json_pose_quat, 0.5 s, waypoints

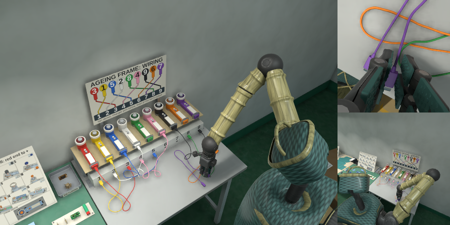R 513 -189 64, 0 1 -100, 10 -99 -1, 15. Camera -10 711 1464, 49 -54 -68, -73 -69 2
{"arm": {"position": [0.513, -0.189, 0.064], "rotation": [0.003, -0.999, -0.051, 0.000], "gripper": 0.015}}

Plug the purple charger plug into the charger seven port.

{"arm": {"position": [0.568, -0.183, 0.078], "rotation": [-0.001, -0.905, -0.426, 0.001], "gripper": 0.000}}
